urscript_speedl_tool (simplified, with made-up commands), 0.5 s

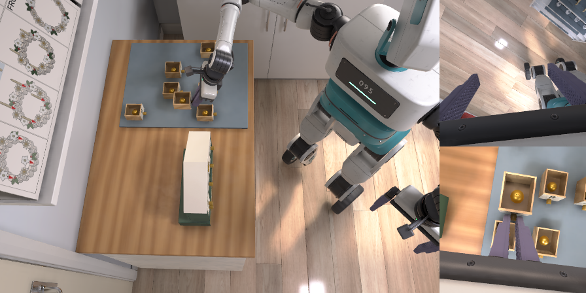R -129 1174 675, -38 92 1, 0 0 100, 11. L 414 943 169, 0 100 0, -65 0 76, 128. Base. Camera 2126, -3 92 39, 100 3 0

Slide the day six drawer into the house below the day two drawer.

right: speedl(in_tool([-0.165, -0.121, -0.080, 0.03, -0.01, -0.04]), a=5)
right: rq_move(255)
left: speedl(in_tool([0.000, 0.000, 0.000, 0.00, 0.00, 0.00]), a=5)
left: rq_move(0)
set_base([0.000, 0.000, 0.000])
